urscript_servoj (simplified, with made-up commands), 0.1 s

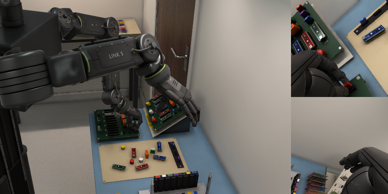R joints 122 34 -112 104 79 -67 73, 560 -100 503, 0 0 -100, 100 0 0, 81, tips 13 -10 103, 18 89 104, 3 90 105, -11 90 102, -24 88 86. L joints 43 69 -116 103 -15 -54 136, 319 396 46, 3 1 -100, -88 -48 -3, 0, tips 12 -34 104, 20 -46 106, 4 -47 106, -9 -36 47, -18 -35 42. Torso joints 923. Base. Camera 640 -829 1020, -19 82 -54, 97 24 3
right: servoj([2.1276, 0.5937, -1.9587, 1.8158, 1.3801, -1.1692, 1.2758])
right: rq_move(0)
right: set_thumb([0.013, -0.010, 0.103])
right: set_index([0.018, 0.089, 0.104])
right: set_middle([0.003, 0.090, 0.105])
right: set_ring([-0.011, 0.090, 0.102])
right: set_little([-0.024, 0.088, 0.086])
left: servoj([0.7585, 1.2047, -2.0184, 1.8039, -0.2676, -0.9355, 2.3755])
left: rq_move(255)
left: set_thumb([0.012, -0.034, 0.104])
left: set_index([0.020, -0.046, 0.106])
left: set_middle([0.004, -0.047, 0.106])
left: set_ring([-0.009, -0.036, 0.047])
left: set_little([-0.018, -0.035, 0.042])
set_torso([0.923])
set_base([0.000, 0.000, 0.0000])

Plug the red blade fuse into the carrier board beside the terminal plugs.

left: servoj([0.7546, 1.2004, -2.0141, 1.7986, -0.2530, -0.9431, 2.3849])
left: set_thumb([0.014, -0.047, 0.100])
left: set_index([0.018, -0.038, 0.103])
left: set_middle([0.005, -0.040, 0.102])
set_base([0.000, 0.000, 0.0002])
